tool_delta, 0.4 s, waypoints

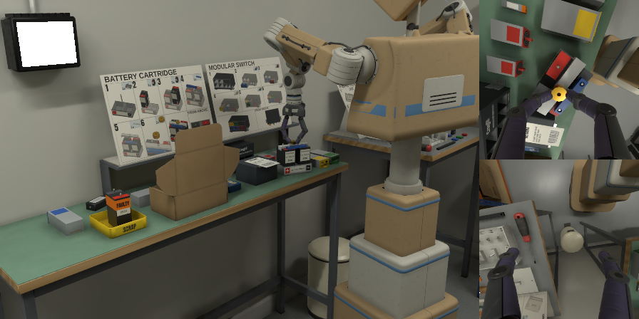R 703 425 2075, 0 100 0, -85 0 -52, 126, tips 0 -74 146, 0 74 147. L 202 471 1850, 0 100 0, 86 0 -51, 19, tips 0 18 145, 0 -18 146. Base. Camera 602, -1 28 96, 100 2 0

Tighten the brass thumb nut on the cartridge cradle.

R500499500 L502499499500501439507t500503500i500497500
